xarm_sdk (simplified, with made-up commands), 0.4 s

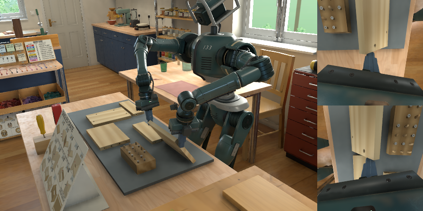R 486 87 141, 0 22 -98, 97 24 6, 0. L 484 350 144, 0 -22 -98, -97 25 -6, 0. Base. Camera 1064 1236 737, -45 -82 -37, -87 50 -5
right.set_servo_cartesian([486.0, 87.4, 140.7, 176.6, -12.0, 104.8])
right.set_gripper_position(0)
left.set_servo_cartesian([483.8, 350.2, 143.5, -176.8, -12.4, -105.4])
left.set_gripper_position(0)
base.move(0.0, 0.0, 0.0)

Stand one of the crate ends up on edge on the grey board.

right.set_servo_cartesian([449.4, 102.7, 168.9, 176.1, -14.8, 105.4])
right.set_gripper_position(3)
left.set_servo_cartesian([450.7, 338.8, 169.9, -176.1, -14.7, -106.3])
